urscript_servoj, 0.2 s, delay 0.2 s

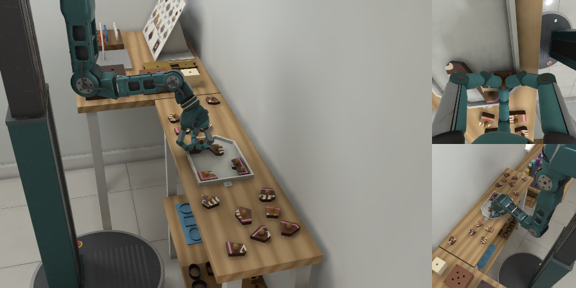R joints 15 -9 106 -18 -62 -152, 373 -108 14, 0 0 -100, -77 64 0, 8, tips 0 -13 135, 10 6 135, -10 6 135. Torso joints 812. Base. Camera 80 -1349 856, 24 81 -54, 96 -27 3
servoj([0.2559, -0.1527, 1.8586, -0.3150, -1.0786, -2.6443])
rq_move(241)
set_thumb([0.000, -0.013, 0.135])
set_index([0.010, 0.006, 0.135])
set_middle([-0.010, 0.006, 0.135])
set_torso([0.812])
set_base([0.000, 0.000, 0.0000])

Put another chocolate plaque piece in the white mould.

rq_move(240)
set_thumb([0.000, -0.014, 0.135])
set_index([0.011, 0.006, 0.135])
set_middle([-0.011, 0.006, 0.135])
